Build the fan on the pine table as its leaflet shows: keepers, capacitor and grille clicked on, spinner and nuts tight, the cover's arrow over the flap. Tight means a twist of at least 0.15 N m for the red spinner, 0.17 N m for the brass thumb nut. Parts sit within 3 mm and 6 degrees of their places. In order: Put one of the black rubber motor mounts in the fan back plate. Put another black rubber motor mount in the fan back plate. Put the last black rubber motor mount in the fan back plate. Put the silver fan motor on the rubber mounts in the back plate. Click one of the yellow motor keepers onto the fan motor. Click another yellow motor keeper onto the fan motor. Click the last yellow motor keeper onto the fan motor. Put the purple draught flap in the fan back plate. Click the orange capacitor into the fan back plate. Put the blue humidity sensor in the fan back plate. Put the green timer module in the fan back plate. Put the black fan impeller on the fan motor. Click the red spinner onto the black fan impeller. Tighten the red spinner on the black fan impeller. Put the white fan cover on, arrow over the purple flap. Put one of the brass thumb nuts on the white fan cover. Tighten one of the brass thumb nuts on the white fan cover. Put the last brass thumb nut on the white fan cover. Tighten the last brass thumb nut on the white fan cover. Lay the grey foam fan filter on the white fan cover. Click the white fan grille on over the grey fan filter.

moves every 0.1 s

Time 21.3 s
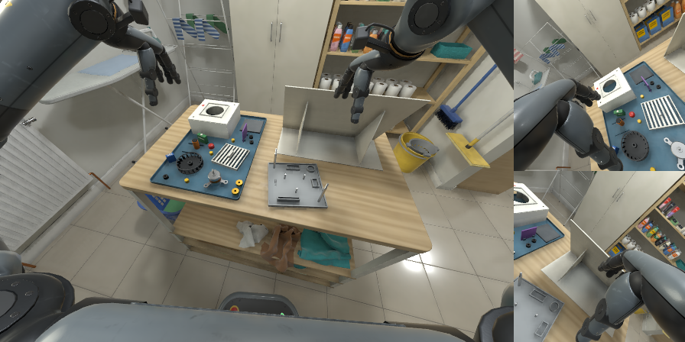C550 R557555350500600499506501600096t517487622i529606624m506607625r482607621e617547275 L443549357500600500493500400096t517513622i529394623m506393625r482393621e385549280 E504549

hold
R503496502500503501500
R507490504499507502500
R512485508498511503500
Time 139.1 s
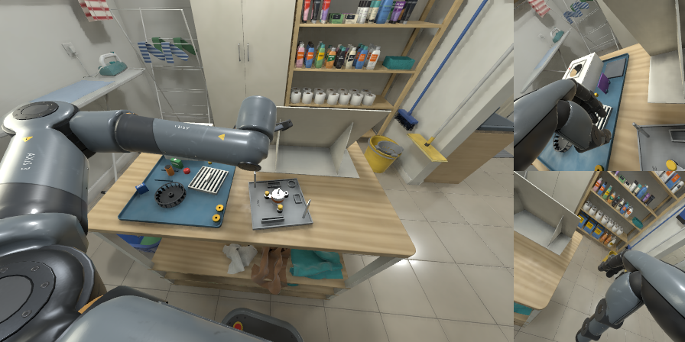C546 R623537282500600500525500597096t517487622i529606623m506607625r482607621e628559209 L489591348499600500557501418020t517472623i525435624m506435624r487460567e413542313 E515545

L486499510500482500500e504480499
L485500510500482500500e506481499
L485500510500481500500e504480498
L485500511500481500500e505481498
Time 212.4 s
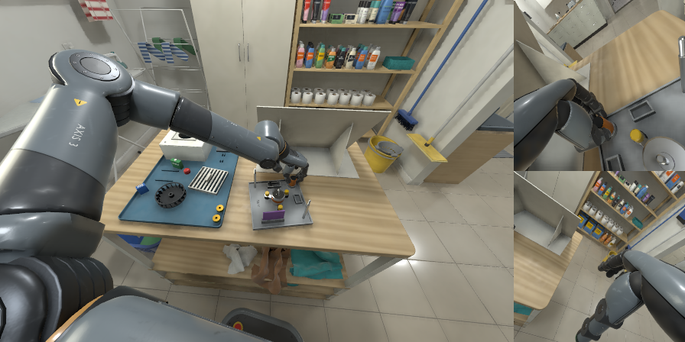C546 R623537282500600500525500597096t517487622i529606623m506607625r482607621e628560209 L534619354500600501403501476017t517472623i525438625m506438625r486457556e437528319 E515545

Lt500501500i500499500m500499500
Lt500501500i500499500m500499500
Lt500501500i500498500m500498500
Lt500501500i500497500m500497500
Lt500504500i501494500m500493500r500501502
Lt500505500i501494500r500501505
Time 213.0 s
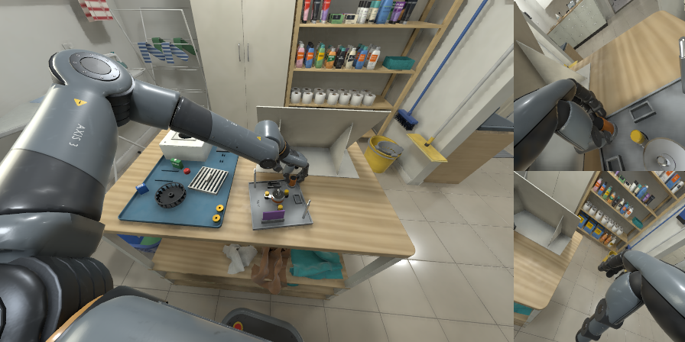C546 R623537282500600500525500597096t517487622i529606623m506607625r482607621e628560209 L534619354500600501403501476026t517476624i525433625m506433625r486458557e437527319 E515545

Lt500504500r500501505
Lt499500500r500501505
L500498500t500498500i500499500r500501505
L500487500r500501505
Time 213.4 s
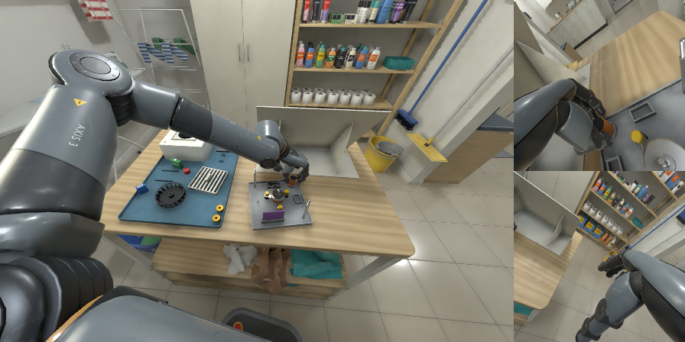C546 R623537282500600500525500597096t517487622i529606623m506607625r482607621e628560209 L534618354500600501403501476031t517477624i526430625m506430625r487459564e437527319 E515545

L497477501t500498500i500501500m500501500r500501504
L484478507500504501500t500495499i500503499m500503499r500501501
L470484514500508501500t500498500i500502500m500502500r500500501
L457491517500510500500m500501500
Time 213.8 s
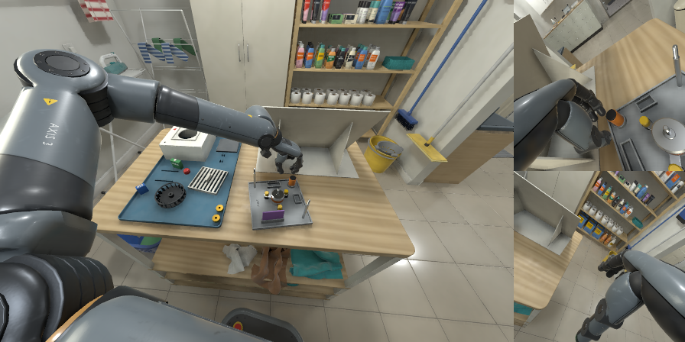C546 R623537282500600500525500597096t517487622i529606623m506607625r482607621e628560210 L525609358500600502401500483025t517474623i525432624m506432625r487460566e429527317 E515545

L449496517500511500500e464515490
L445497515499512500500e467513488
L446496513499512501500e471512488
L446497510500512501500e473510487
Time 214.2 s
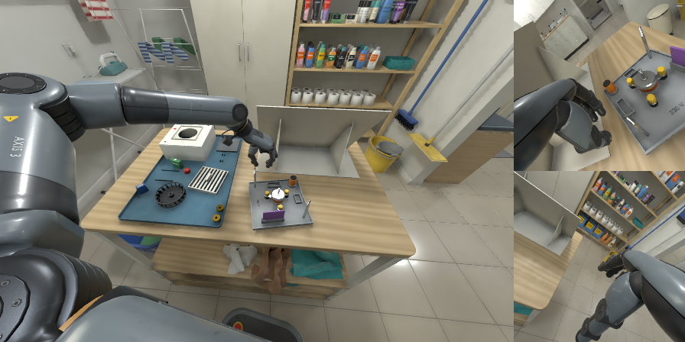C546 R623536282500600500525500597096t517487622i529606623m506607625r482607621e628559209 L505608363500600502400500498026t517474624i525432625m506432625r487459567e415532312 E515545

L445498508500512501500e476507486
L444498507499512501500e479506486
L443498505499511501500e481504486
L444498502499511500500e483501486
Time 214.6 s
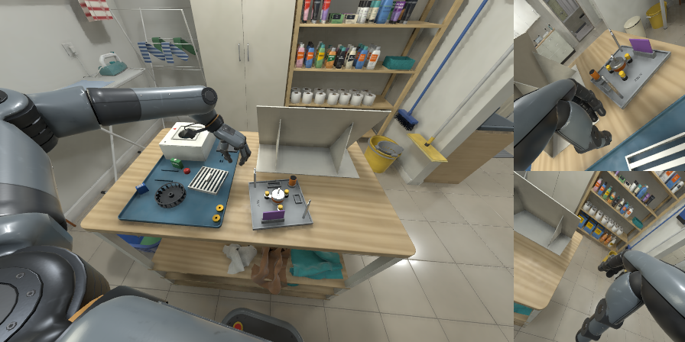C546 R623537282500600500525500597096t517487622i529606623m506607625r482607621e628560209 L478607366500600501402500518026t517474624i525432625m506432625r487459567e405535305 E515545

L444498500499512500500
L444498499500512501500
L444499498500511501500
L444499496499511501500
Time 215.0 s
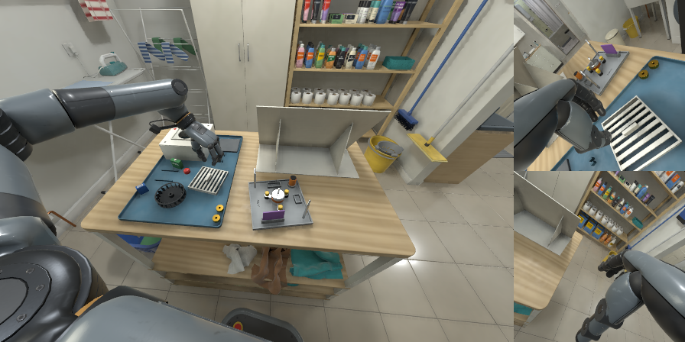C546 R623537282500600500525500597096t517487622i529606623m506607625r482607621e628560209 L454606365501600501406500535026t517474624i525432625m506432625r487459567e398536299 E515545

L444499494499512501500
L444499492499512501500e492497488
L445499490500511501500
L445499488500511502500
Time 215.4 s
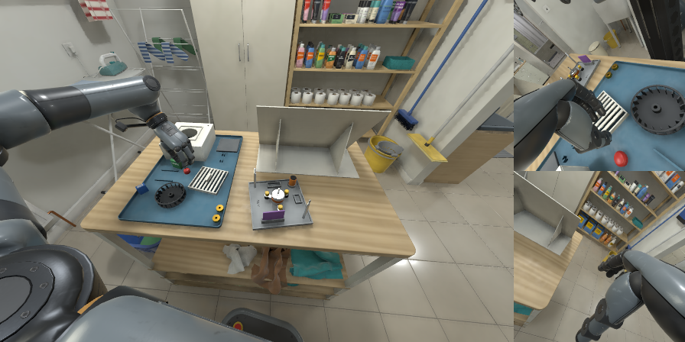C546 R623537282500600500525500597096t517487622i529606623m506607625r482607621e628560209 L430605361501600501414500550026t517474624i525432625m506432625r487459567e394535294 E515545

L445500485499512502500
L446500484499512501500
L448500482499511501500
L451501480499511501500
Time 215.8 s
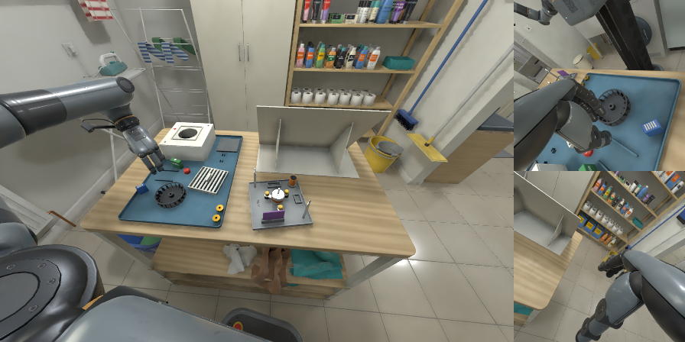C546 R623537282500600500525500597096t517487622i529606623m506607625r482607621e628560209 L408604354501600501424500565026t517474624i525432625m506432625r487459567e390535289 E515545

L456502480500511501500
L466503483500508501500
L477503487499506501500
L489503493
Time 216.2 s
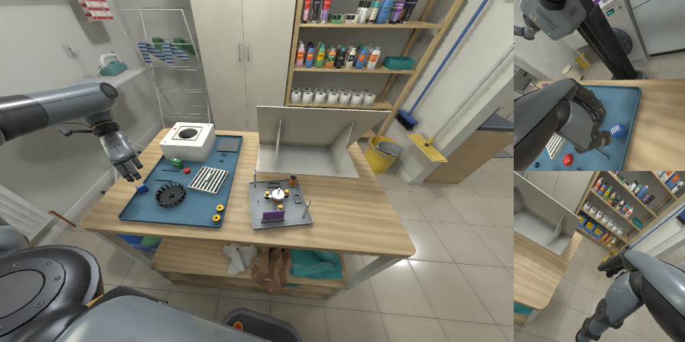C546 R623537282500600500525500597096t517487622i529606623m506607625r482607621e628560210 L395605348501600501431500573026t517474624i525432625m506432625r487459567e388535284 E515545

hold
L500500500
hold
L500501500
L501509499
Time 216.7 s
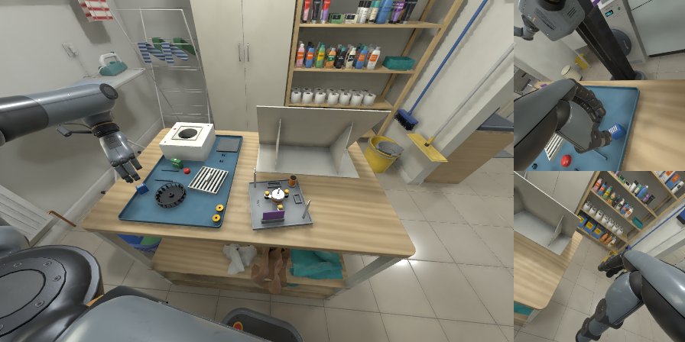C546 R623537282500600500525500597096t517487622i529606623m506607625r482607621e628560209 L394606347500600500432500573026t517474624i525432625m506432625r487459567e388535284 E515545

L503517498500501500500
L503521498
L502521499
L501519500e503501505
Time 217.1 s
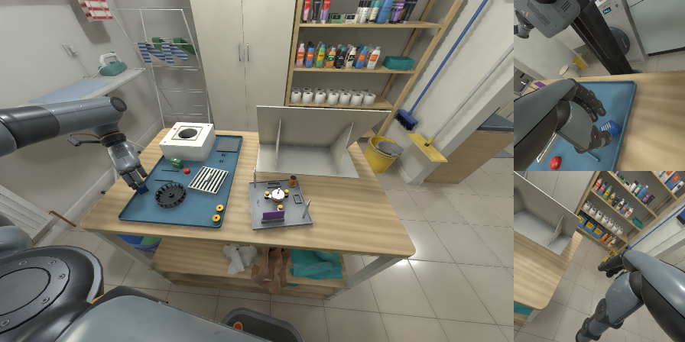C546 R623537282500600500525500597096t517487622i529606623m506607625r482607621e628560209 L396615346500600500433500574026t517474624i525432625m506432625r487459567e388537285 E515545

L500516500
L500513500
L500510499
L500505500
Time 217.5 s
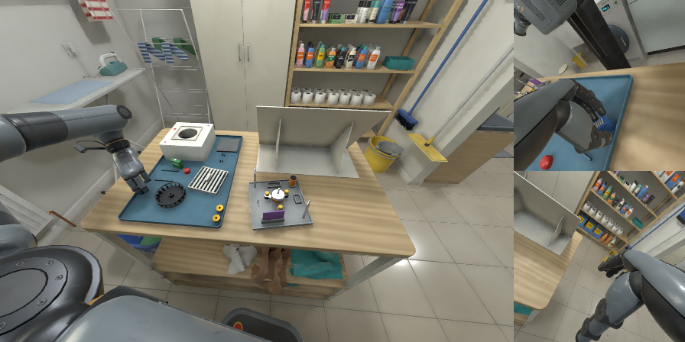C546 R623537282500600500525500597096t517487622i529606623m506607625r482607621e628560209 L396621346500600500432500574026t517474624i525432625m506432625r487459567e389538287 E515545

hold
hold
Lt500497500i500503500m500503500
Lt500495500i500505500m500506500
Li499505500
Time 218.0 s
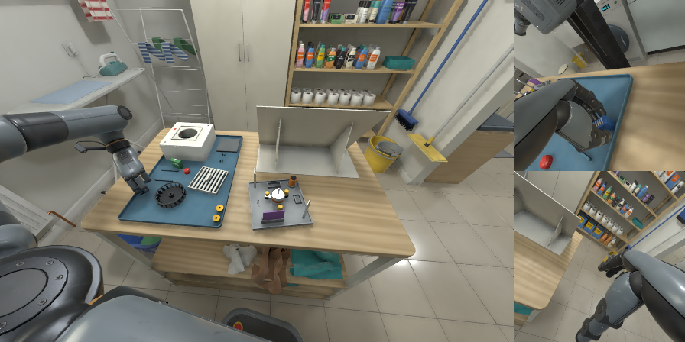C546 R623537282500600500525500597096t517487622i529606623m506607625r482607621e628560209 L396621346500600500432500574021t517472624i525435625m506434625r487459567e389538288 E515545

Lt500495500i499506500m500506500
Lt500496500i499506500m500506500
Lt500496500i499506500m500506500
Lt500496499i500503499m500502499
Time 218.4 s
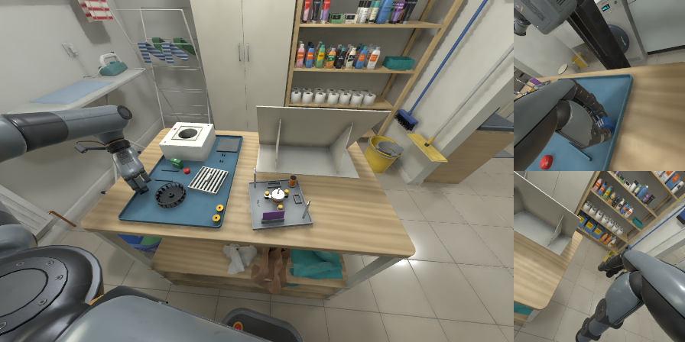C546 R623537282500600500525500597096t517487622i529606623m506607625r482607621e628560209 L396621346500600500432500574013t517470624i525440625m506441626r487459567e389538288 E515545

Lt501486496i500506498m500505497r500500498
Lt502477492i499509496m500509495r500500497
Lt503476491i499511496m500511495
Lt503476491i499513495m500512494r500500497
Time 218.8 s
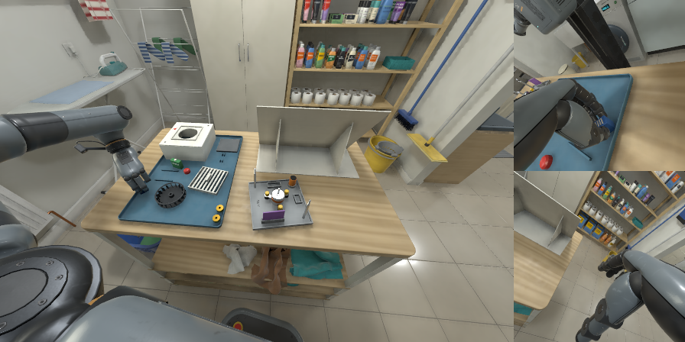C546 R623537282500600500525500597096t517487622i529606623m506607625r482607621e628560209 L396621346500600500432500574010t517467623i525440625m506440625r487459564e389538288 E515545

Lr500500497
hold
Lr500500497
hold
L500498500
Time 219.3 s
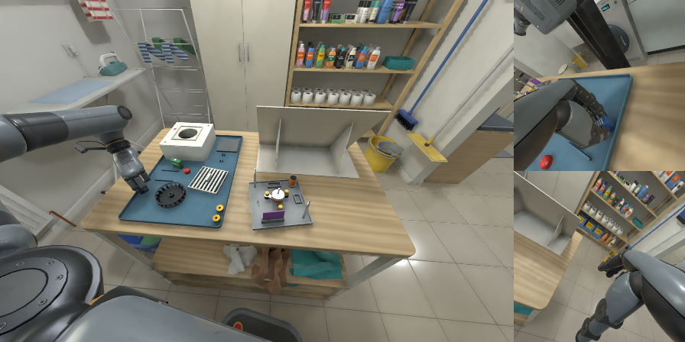C546 R623537282500600500525500597096t517487622i529606623m506607625r482607621e628560209 L396621346500600500432500574010t517467623i525440625m506441625r487459560e389538288 E515545

L500490500r500499497
L502480499
L513476498500497501500
L526477498500494501500
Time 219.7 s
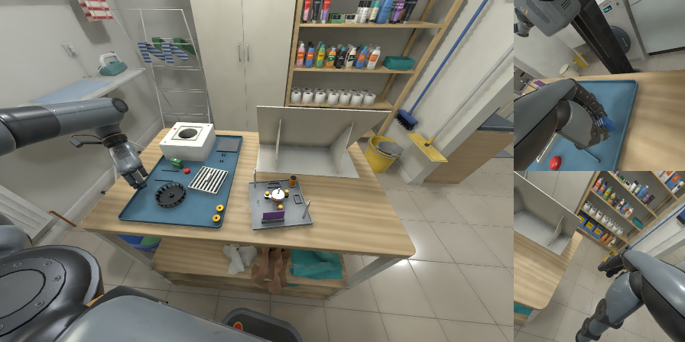C546 R623537282500600500525500597096t517487622i529606623m506607625r482607621e628560209 L397615346500600500432500573010t517467623i525440625m506441625r487458558e388536285 E515545

L538480498500492500500m500512495r500499499
L547484497500490499500
L551487496500490499500
L553488496500490499500
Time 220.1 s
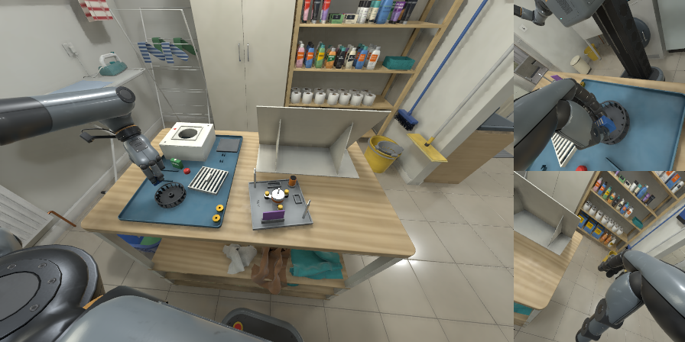C546 R623537282500600500525500597096t517487622i529606623m506607625r482607621e628560209 L414607345499600501423499564010t517467623i525440625m506441625r486458557e387533281 E515545

L553490496500490500500
L553491496499490500500
L553492497500490499500
L553493497500490499500
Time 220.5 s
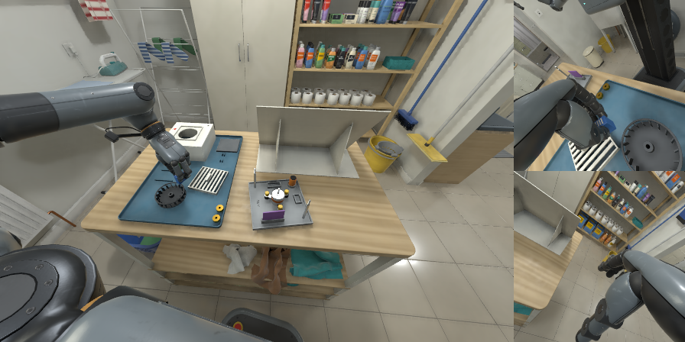C546 R623537282500600500525500597096t517487622i529606623m506607625r482607621e628560209 L440602343499600500413499550010t517467623i525440625m506441625r486457557e387532281 E515545

L553494496500490499500
L553494496500490499500e507497511
L554494497500490499500e509496514
L554494497501490499500
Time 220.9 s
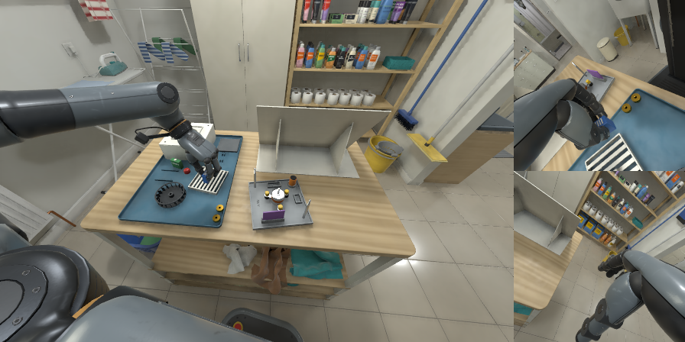C546 R623537282500600500525500597096t517487622i529606623m506607625r482607621e628559209 L464599342499600500407499536010t517467623i525440625m506441625r486457557e390531286 E515545

L554496497500490499500
L554496497500490499500
L553497497501490499500
L554498496501491499500e520498523
